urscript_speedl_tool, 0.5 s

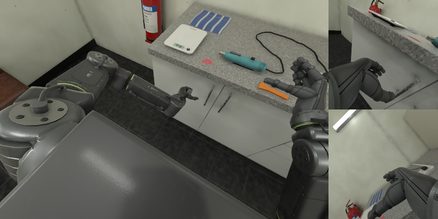R 296 245 245, -48 4 88, 86 -17 48, 81, tips 13 -10 103, 18 89 104, 3 90 105, -11 90 102, -24 88 86. L 150 576 413, 83 51 22, 36 -20 -91, 53, tips 13 -7 105, 18 -72 106, 3 -72 105, -10 -73 102, -24 -75 91. Camera 1346, 0 87 49, 100 0 0

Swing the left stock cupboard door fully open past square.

speedl(in_tool([0.000, -0.001, 0.000, 0.00, 0.00, 0.00]), a=5) # right
rq_move(0) # right
set_thumb([0.000, 0.000, 0.000]) # right
set_index([0.000, 0.000, 0.000]) # right
set_middle([0.000, 0.000, 0.000]) # right
set_ring([0.000, 0.000, 0.000]) # right
set_little([0.000, 0.000, 0.000]) # right
speedl(in_tool([0.011, 0.016, 0.066, 0.16, 0.04, -0.08]), a=5) # left
rq_move(117) # left
set_thumb([0.000, -0.010, 0.000]) # left
set_index([0.000, 0.008, 0.000]) # left
set_middle([0.000, 0.010, 0.000]) # left
set_ring([0.000, 0.010, 0.000]) # left
set_little([0.000, 0.014, 0.000]) # left
